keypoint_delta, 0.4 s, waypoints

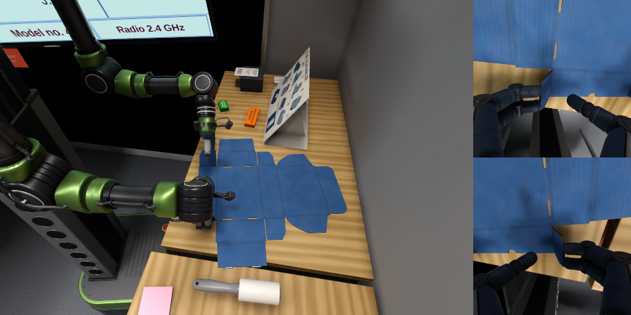R -88 685 414, 0 99 14, 4 14 -99, 34, tips 0 -29 129, 12 22 127, -12 22 127. L -94 685 652, 1 99 -14, 4 -14 -99, 34, tips 0 29 130, 12 -22 127, -12 -22 127. Base. Camera 750, 0 73 68, 100 0 0

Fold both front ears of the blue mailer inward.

R502500534478479543494501541t500500500i500502503m500501503 L499500466520479457504501459t500500500i500498503m500499503 B500500500
